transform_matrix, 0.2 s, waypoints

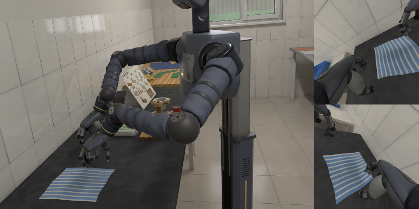R 548 -120 162, -1 3 -100, 99 14 0, 58, tips 15 11 124, 24 83 125, 6 83 125, -9 40 66, -21 39 59. L 551 93 164, 0 -4 -100, -99 14 -1, 57, tips 15 -11 124, 24 -83 125, 7 -82 125, -10 -40 66, -21 -39 59. Base. Camera 595 1154 706, -26 -92 -31, -95 30 -8
right matrix: -0.138 0.990 -0.006 0.548 0.990 0.138 0.035 -0.120 0.035 -0.001 -0.999 0.162; gripper: 0.058; thumb: 0.015 0.011 0.124; index: 0.024 0.083 0.125; middle: 0.006 0.083 0.125; ring: -0.009 0.040 0.066; little: -0.021 0.039 0.059
left matrix: -0.144 -0.990 0.001 0.551 -0.989 0.144 -0.039 0.093 0.038 -0.006 -0.999 0.164; gripper: 0.057; thumb: 0.015 -0.011 0.124; index: 0.024 -0.083 0.125; middle: 0.007 -0.082 0.125; ring: -0.010 -0.040 0.066; little: -0.021 -0.039 0.059
base: 0.000 0.000 0.000

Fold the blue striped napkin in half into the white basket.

right matrix: -0.138 0.990 -0.005 0.549 0.990 0.138 0.033 -0.119 0.033 -0.001 -0.999 0.162; thumb: 0.015 0.010 0.124
left matrix: -0.144 -0.990 0.001 0.551 -0.989 0.143 -0.040 0.094 0.039 -0.007 -0.999 0.164
base: 0.000 0.000 -0.066
